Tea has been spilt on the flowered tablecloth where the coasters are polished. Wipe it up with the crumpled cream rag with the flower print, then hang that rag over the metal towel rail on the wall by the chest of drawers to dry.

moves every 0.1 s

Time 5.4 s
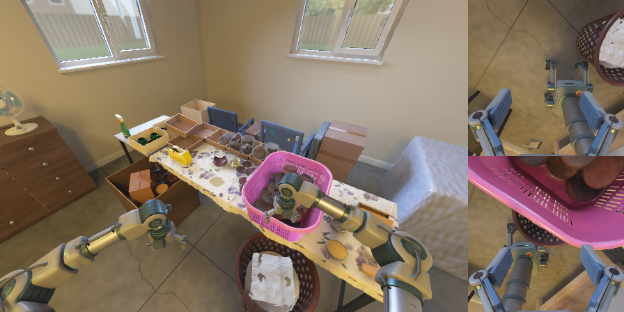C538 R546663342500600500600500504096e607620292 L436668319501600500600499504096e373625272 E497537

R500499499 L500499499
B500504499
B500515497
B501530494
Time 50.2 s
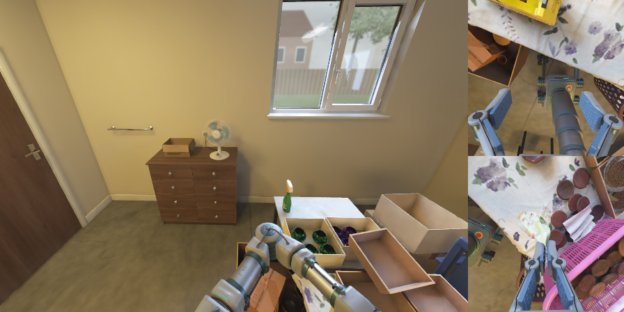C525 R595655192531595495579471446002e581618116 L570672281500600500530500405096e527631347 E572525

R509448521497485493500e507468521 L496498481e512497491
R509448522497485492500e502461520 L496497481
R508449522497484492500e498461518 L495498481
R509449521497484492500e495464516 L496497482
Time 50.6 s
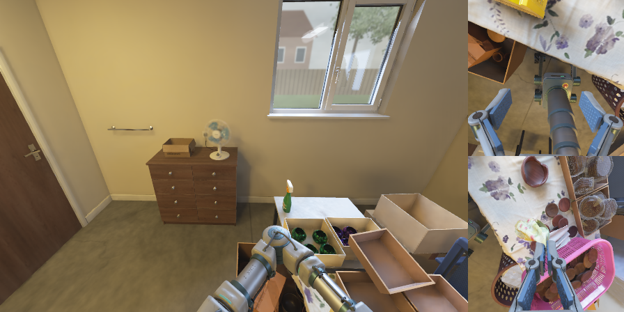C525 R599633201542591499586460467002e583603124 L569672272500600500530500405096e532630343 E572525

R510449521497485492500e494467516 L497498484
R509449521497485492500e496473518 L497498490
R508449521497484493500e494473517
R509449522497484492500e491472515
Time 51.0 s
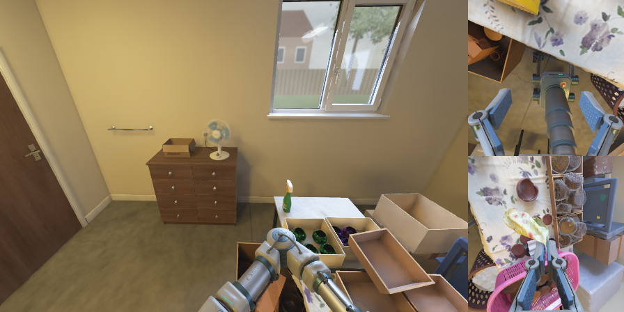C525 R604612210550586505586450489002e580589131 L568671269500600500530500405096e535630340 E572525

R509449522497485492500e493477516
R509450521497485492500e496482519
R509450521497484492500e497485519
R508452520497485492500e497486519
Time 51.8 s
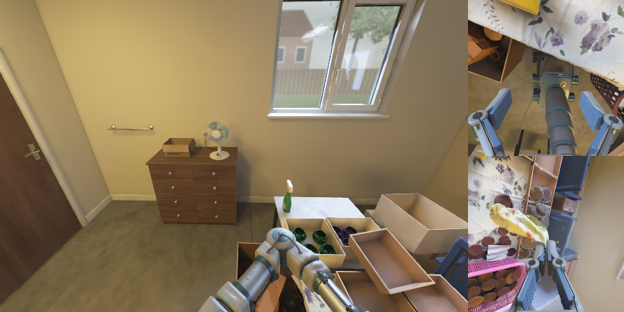C525 R611578225561577519573436524002e575575145 L568671269500600499530499405096e535630340 E572525

R500496501500499499500
hold
hold
hold
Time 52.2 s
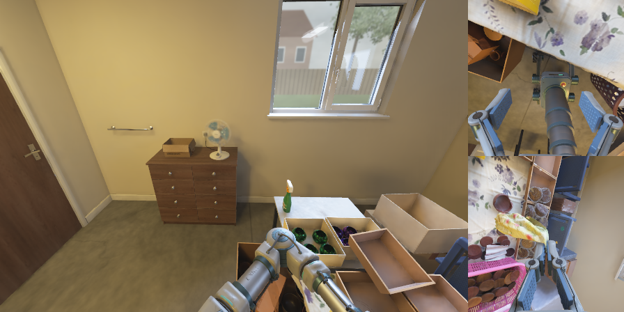C525 R611577225561577520573436524002e575575145 L568671269500600499530499405096e535630340 E572525

hold
L499498499
hold
hold
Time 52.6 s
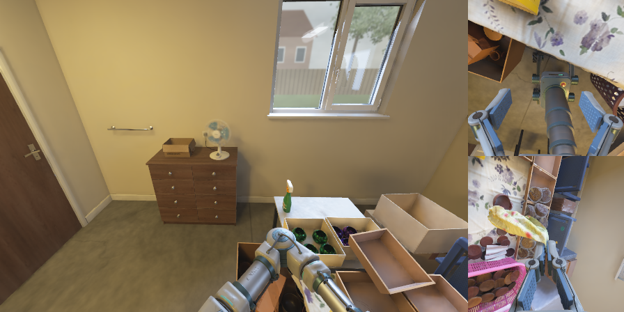C525 R611577225561577520573436524002e575575145 L568671269500600499530499405096e535630340 E572525

L498498500
R499498500
hold
hold
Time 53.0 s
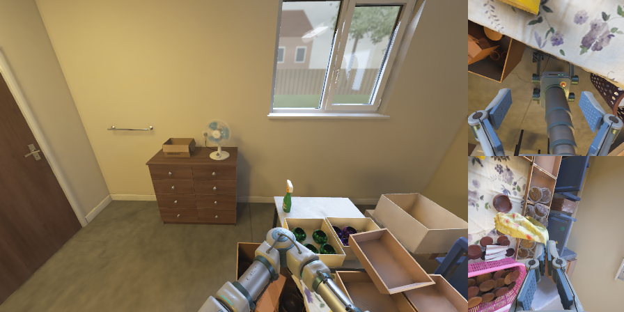C525 R611577225561577520573436524002e575575145 L568671269500600499530499405096e535630340 E572525

hold
hold
hold
hold
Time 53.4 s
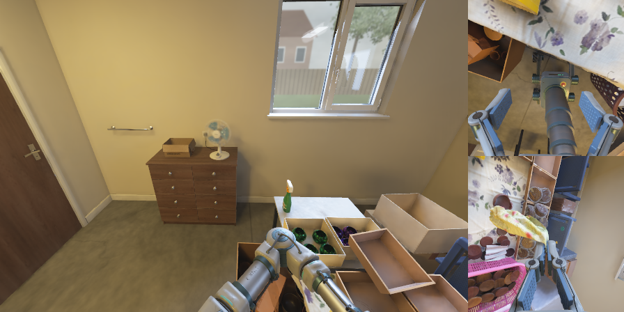C525 R611577225561577520573436524002e575575145 L568671269500600499530499405096e535630340 E572525

hold
hold
hold
hold
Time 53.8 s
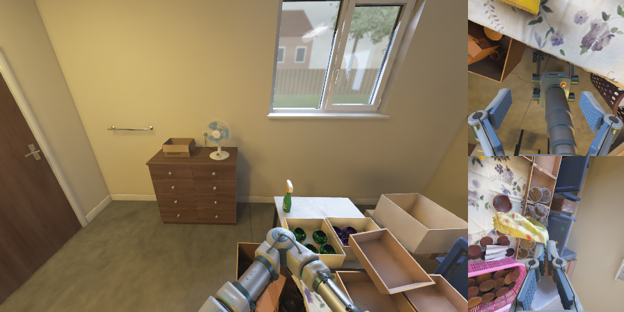C525 R611577225561577520573436524002e575575145 L568671269500600499530499405096e535630340 E572525

E496501
E480504
E453510
E421517
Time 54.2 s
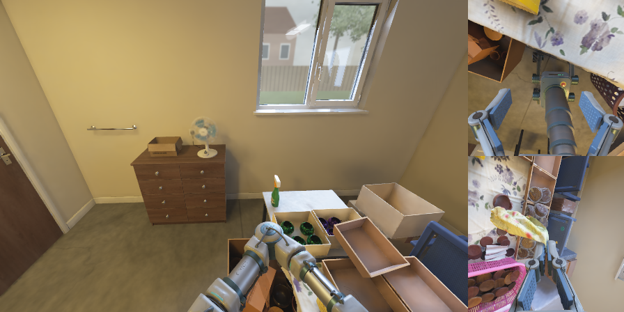C526 R610577238558577526570436532002e584574155 L562670277500600499541499409096e521629343 E566526

E390523
E367528
E353530
E350531
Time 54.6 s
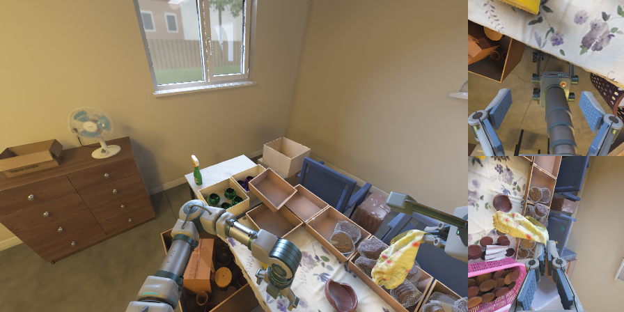C533 R584573296535577554542436564002e606571212 L523667303500600499583499445096e453625338 E533533

E359529
E378526
E407520
E441512
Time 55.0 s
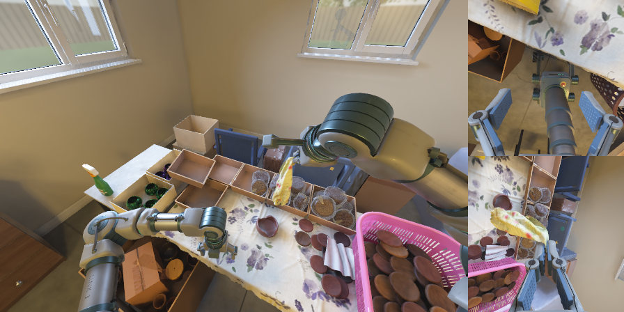C540 R537570330504577564505436577002e597568267 L480664306501600500600499493096e402623302 E504539

hold
hold
hold
hold
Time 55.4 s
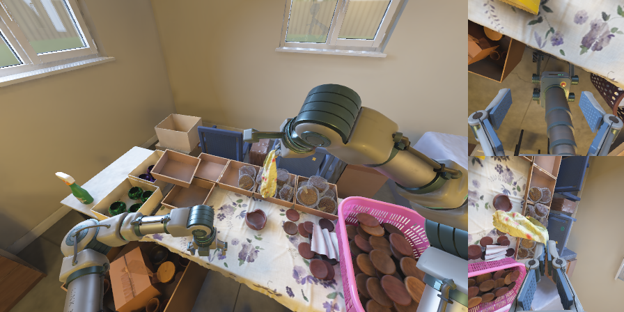C540 R529570332500577564500436577002e594567274 L474664305501600500600499499096e397622295 E500540

hold
hold
hold
hold
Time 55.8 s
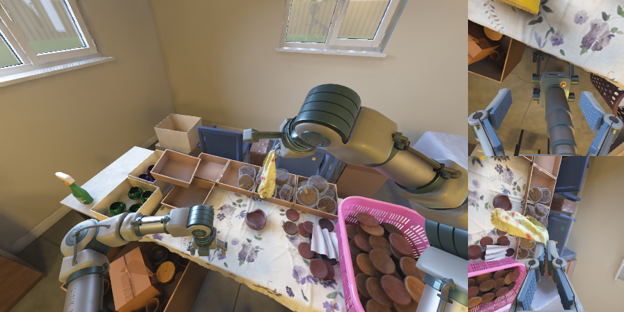C540 R529570332500577564500436577002e594567274 L474664305501600500600499499096e397622295 E500540

B498503502
B493509505
B486516508
B480523512
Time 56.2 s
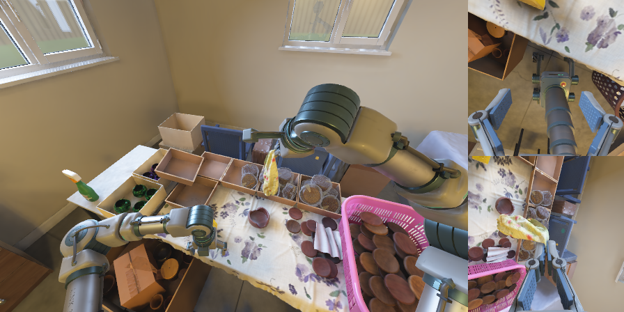C540 R528570332499577564500436577002e592567274 L473664304500600500600500499096e395622296 E500540

B475530516
B470537519
B466541522
B462545524
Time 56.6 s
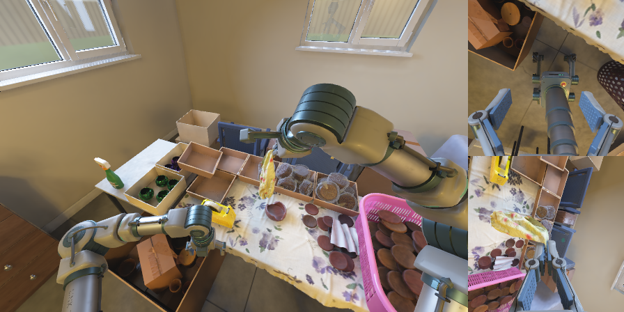C540 R528570332500577564500436577002e594567275 L473664305501600500600499500096e397622297 E500540

B459547526
B456550527
B455551528
B455552529
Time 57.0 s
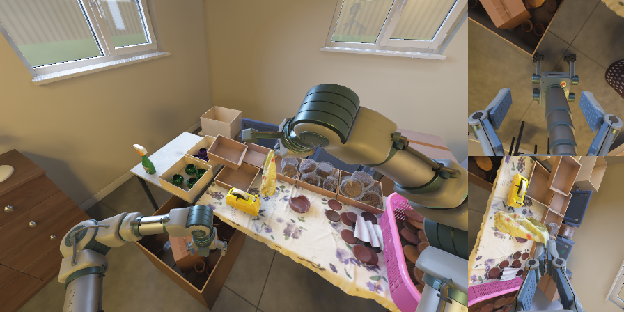C540 R529570332500577564500436577002e597567275 L474664305501600500600499499096e400622299 E500540

B455552529
B457550527
B459548525
B462544524
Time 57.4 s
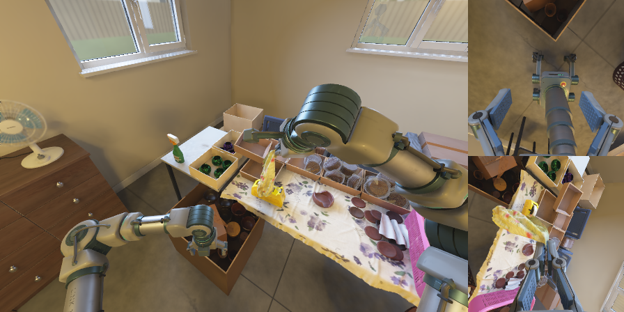C540 R530570332500577564500436577002e598567275 L475664305501600500600499499096e401622298 E500540

B466539522
B471534519
B477528515
B482522512
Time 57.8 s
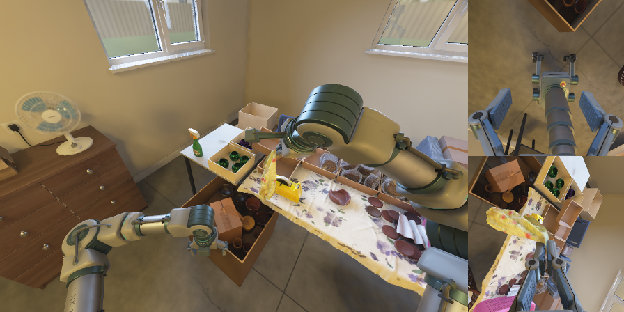C540 R531570332500577564500436577002e599568275 L476664305501600500600499499096e401622298 E500540

B488515508
B494508504
B498504502
B499509504
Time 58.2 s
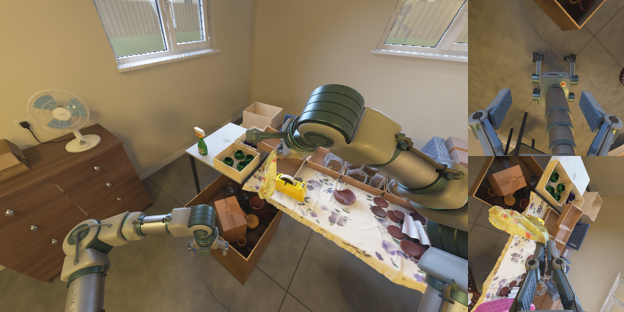C540 R531570332500577564500436577002e596568274 L476664305501600500600499499096e399622296 E500540

B499518507
B498529510
R488497497 B497538513
B496546517
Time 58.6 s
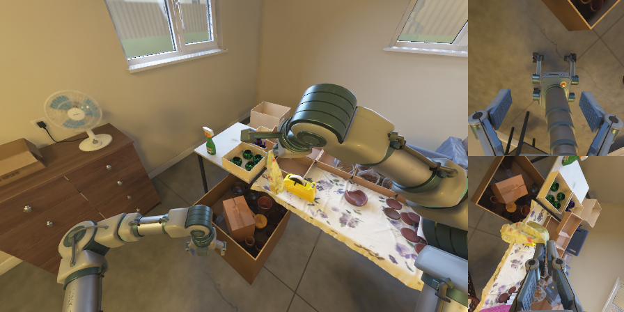C540 R527570332499577564500436577002e592567274 L472664305500600500600500500096e395622295 E500540

B496552520
L497499499 B495557522
B494561523
B494564525
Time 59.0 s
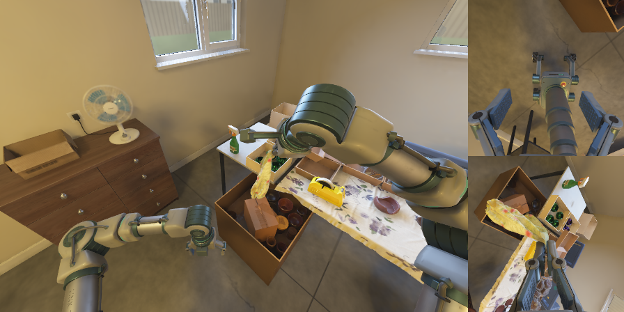C540 R528570332500577564500436577002e596567273 L473664305501600500600499499096e399622296 E500540

B494567526
B493568526
B493568526
B493567526
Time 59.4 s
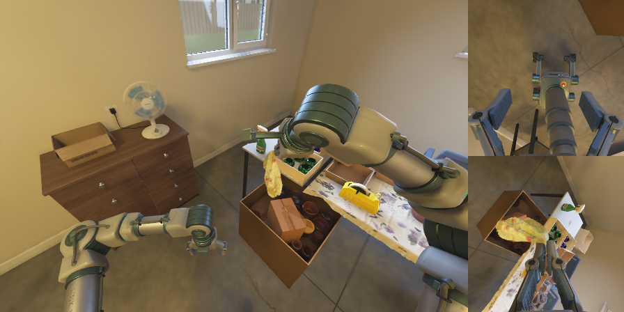C540 R529570332500577564500436577002e598567273 L474664305501600500600499499096e401622296 E500540

B494565525
B494560523
B495555521
B496548519
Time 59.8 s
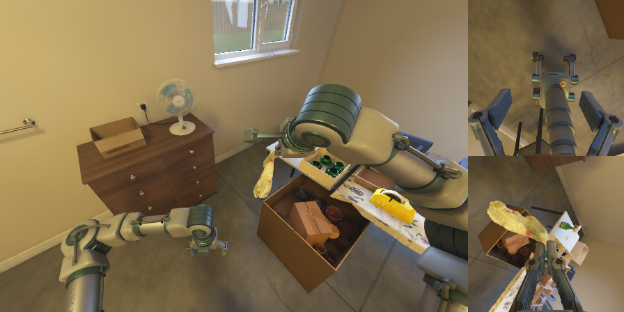C540 R530570332500577564499436577002e599567273 L475664305501600500600499499096e402622296 E500540

B497541516
B497533513
B498524509
B499515506
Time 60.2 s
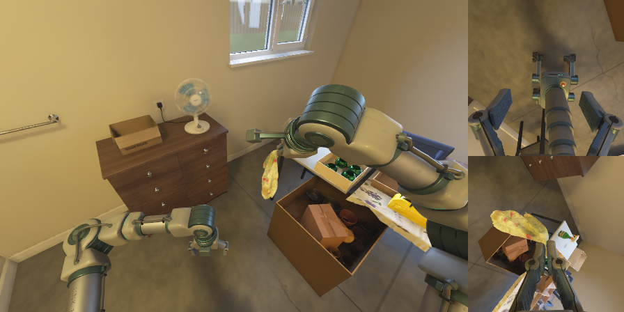C540 R531570332501577564500436577002e599568273 L477664305501600500600499499096e402622296 E500540

hold
B502505502
B506510504
B510519507
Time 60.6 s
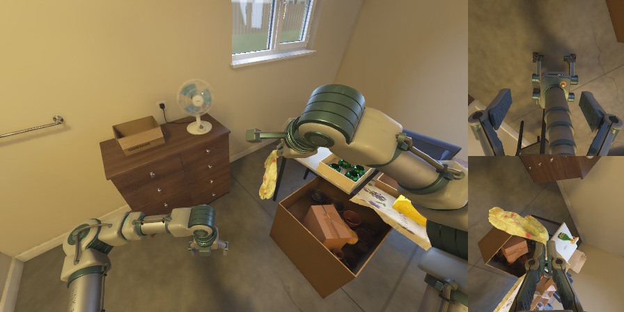C540 R530570332499577564500436577002e594568273 L474663305500600500600500499096e396622296 E500540

B514527511
B518535514
B521541517
B524546519
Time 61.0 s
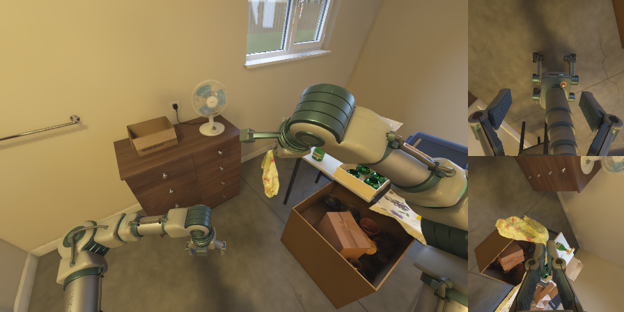C540 R527570332500577564500436577002e593567272 L472664305500600500600500500096e396622294 E500540

B527550521
B529554523
B530557524
B532560525
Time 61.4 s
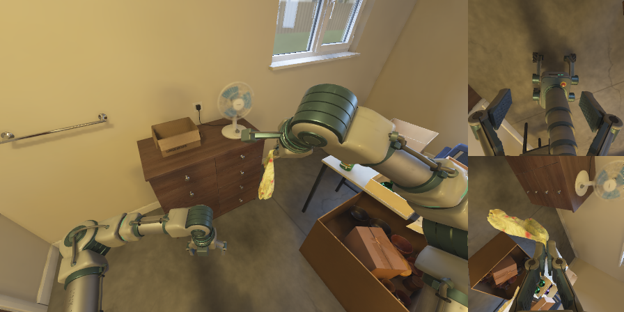C540 R528570332500577564500436577002e596567271 L473664305500600500600500499096e399622294 E500540

B533561526
B532562526
B532562526
B531560525
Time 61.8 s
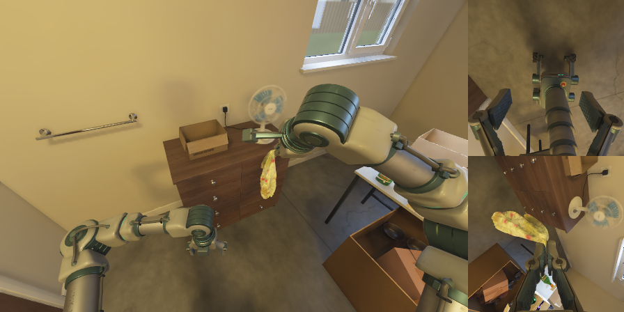C540 R529570332500577564500436577002e597567271 L474664305501600500600499499096e400622294 E500540

B530557524
B528553523
B526549521
B523543518
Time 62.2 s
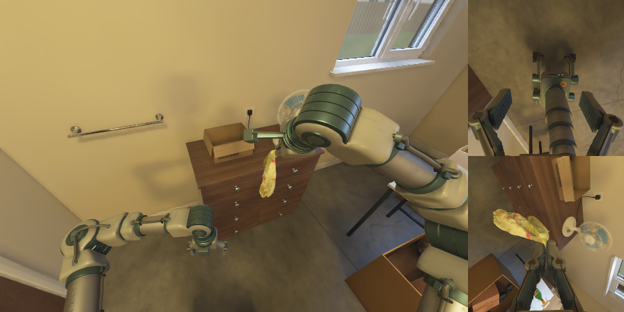C540 R530570332500577564500436577002e598567271 L475664305501600500600499499096e401622294 E500540

B520538516
B517531513
B513524510
B509516507
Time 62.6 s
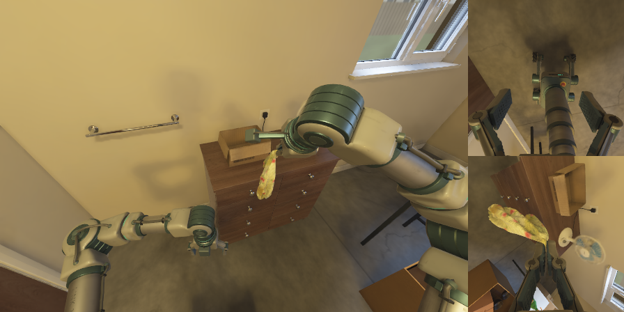C540 R531570332500577564500436577002e598567272 L476664305501600500600499499096e401622295 E500540

B504508504
B503503502
B506504502
B512508504
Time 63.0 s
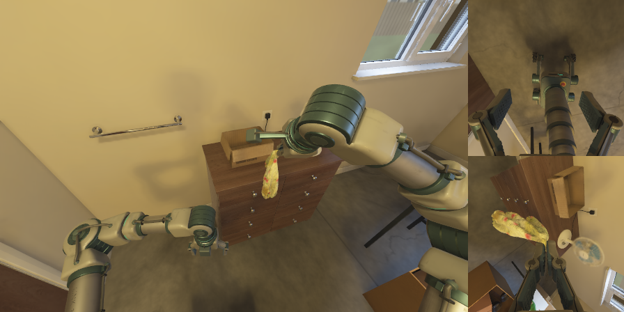C540 R530570332500577564500436577002e595568274 L475663305500600500600500499096e398622296 E500540

B519513507
B526517510
L495500501500500499500 B532521512
L495499500 B538524514
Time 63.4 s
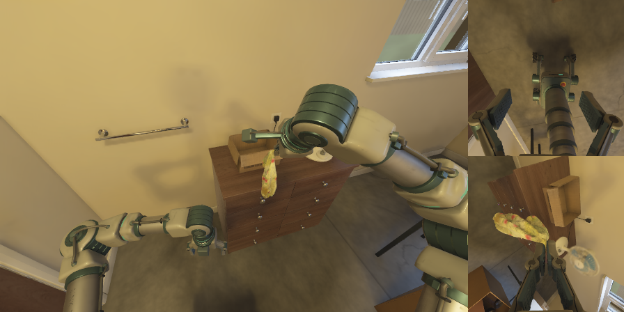C540 R528570332500577564500436577002e594567272 L473664305501600500600499499096e396622294 E500540

B543527516
B547530518
B551532519
B554534521
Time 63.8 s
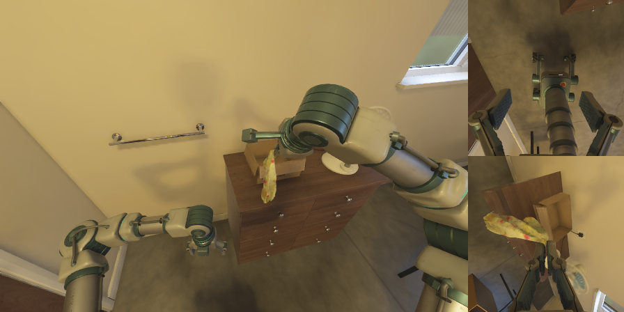C540 R529570332500577564500436577002e595567271 L474664305501600500600499499096e398622293 E500540

B557536522
B559538522
B560539523
B560539523
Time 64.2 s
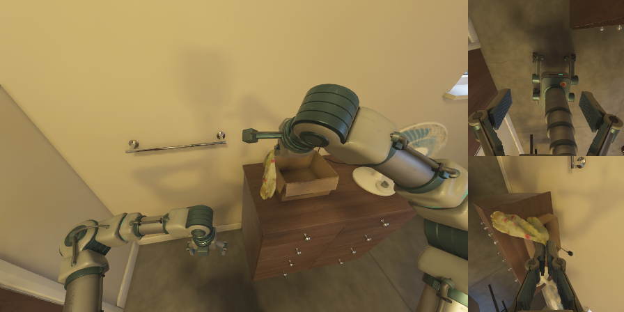C540 R529570332500577564500436577002e595567270 L474664305501600500600499499096e398622292 E500540

B559539523
B558538523
B556536522
B554534520
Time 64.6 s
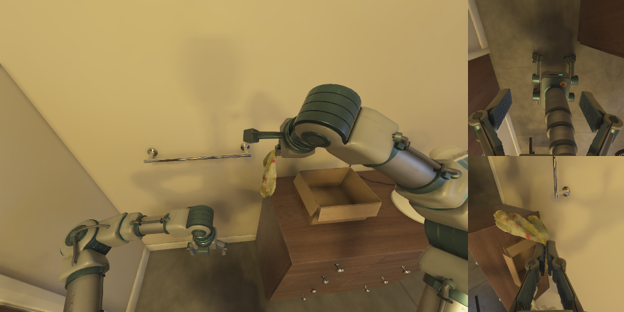C540 R530570332500577564500436577002e597567270 L475664305501600500600499499096e399622293 E500540

B551532519
B547530518
B541527516
B536524514
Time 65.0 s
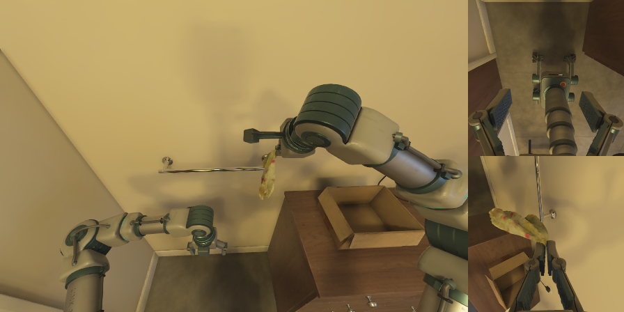C540 R530570332500577564500436577002e596567270 L475664305501600500600499499096e399622293 E500540

B531520512
B525516510
B519512507
B512507505
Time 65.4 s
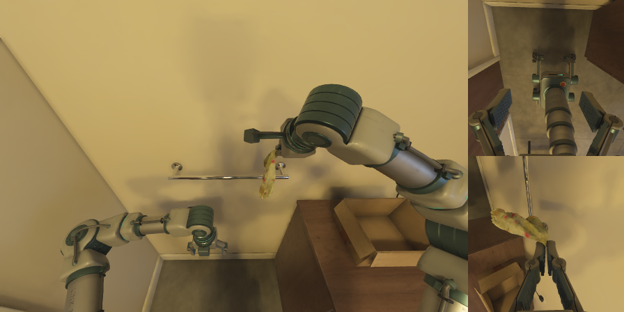C540 R530570332500577564500436577002e596567272 L475664305501600500600499499096e399622294 E500540

B506503502
hold
hold
hold
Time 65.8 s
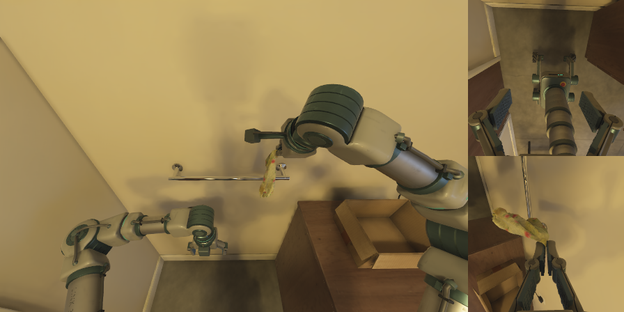C540 R530570332500577564500436577002e595568274 L475664305501600500600499499096e397622296 E500540

hold
hold
hold
hold
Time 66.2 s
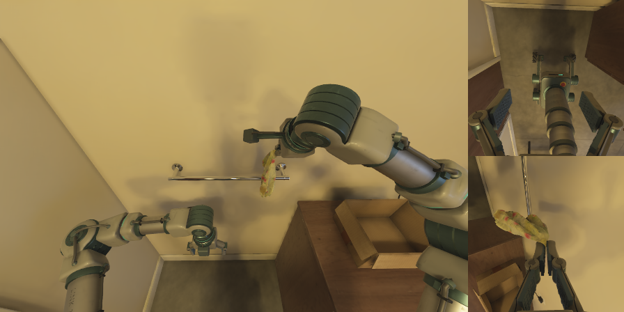C540 R529570332500577564500436577002e594567274 L474664305501600500600499499096e397622295 E500540

hold
hold
hold
hold
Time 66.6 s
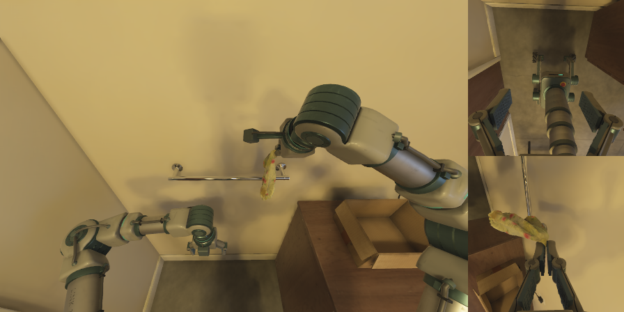C540 R529570332500577564500436577002e594567274 L474664305501600500600499499096e397622295 E500540

hold
hold
hold
hold
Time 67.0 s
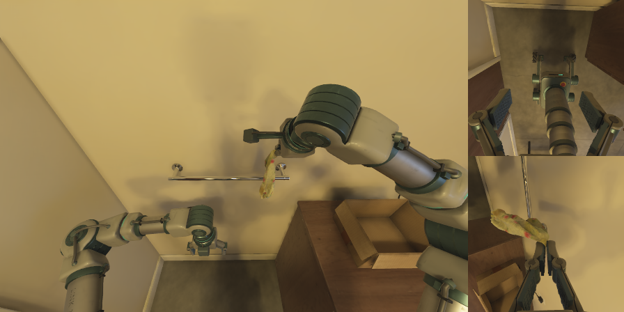C540 R529570332500577564500436577002e594567274 L474664305501600500600499499096e397622295 E500540

hold
hold
hold
hold
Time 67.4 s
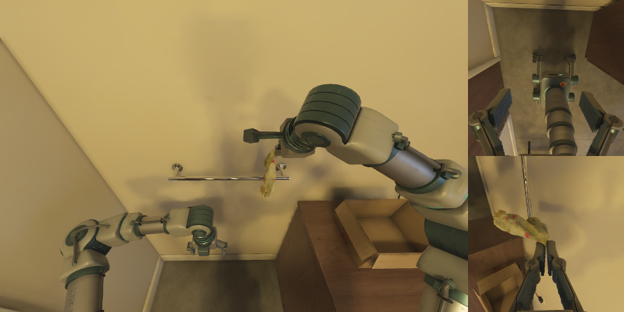C540 R529570332500577564500436577002e594567274 L474664305501600500600499499096e397622295 E500540

hold
hold
hold
hold
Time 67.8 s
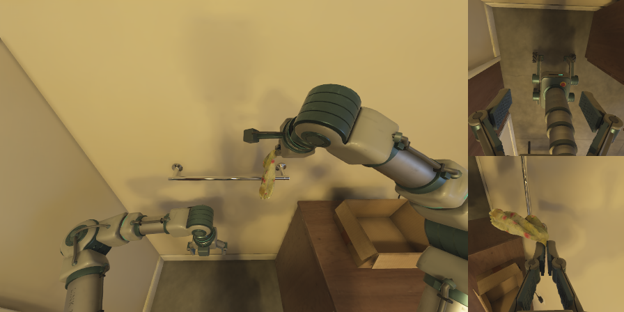C540 R529570332500577564500436577002e594567274 L474664305501600500600499499096e397622295 E500540

hold
hold
hold
hold
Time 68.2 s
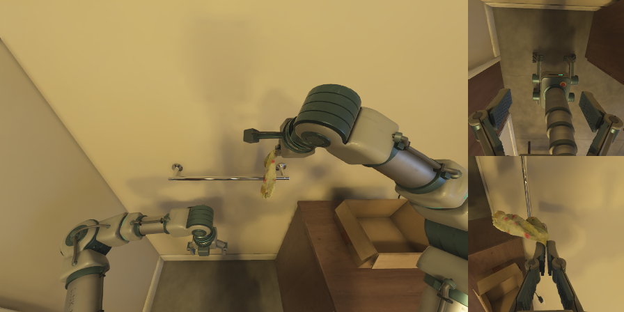C540 R529570332500577564500436577002e594567274 L474664305501600500600499499096e397622295 E500540

hold
hold
hold
hold
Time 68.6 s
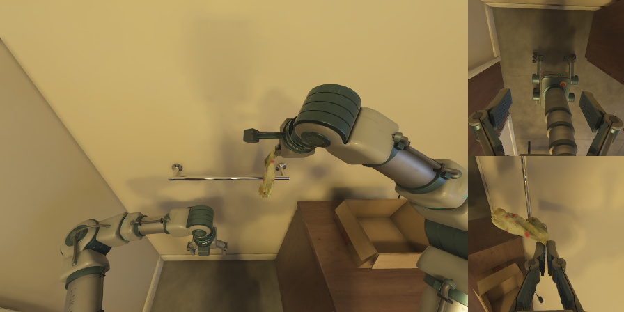C540 R529570332500577564500436577002e594567274 L474664305501600500600499499096e397622295 E500540

hold
hold
hold
hold
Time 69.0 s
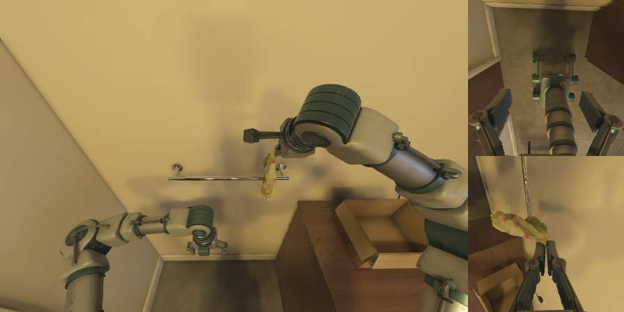C540 R529570332500577564500436577002e594567274 L474664305501600500600499499096e397622295 E500540

hold
hold
hold
hold
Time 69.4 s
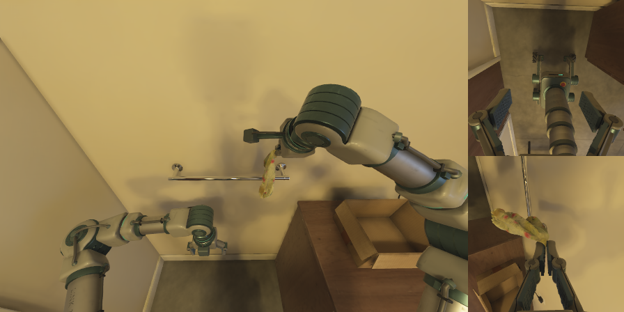C540 R529570332500577564500436577002e594567274 L474664305501600500600499499096e397622295 E500540

hold
hold
hold
hold
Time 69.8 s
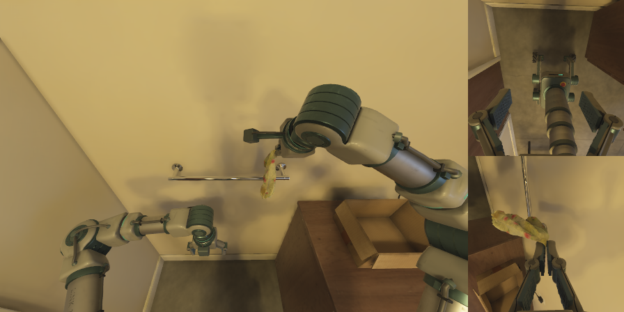C540 R529570332500577564500436577002e594567274 L474664305501600500600499499096e397622295 E500540

hold
hold
hold
hold
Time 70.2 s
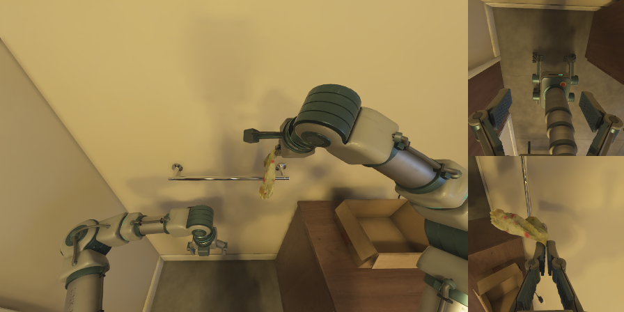C540 R529570332500577564500436577002e594567274 L474664305501600500600499499096e397622295 E500540

hold
R494498511
R488497525
R483496538
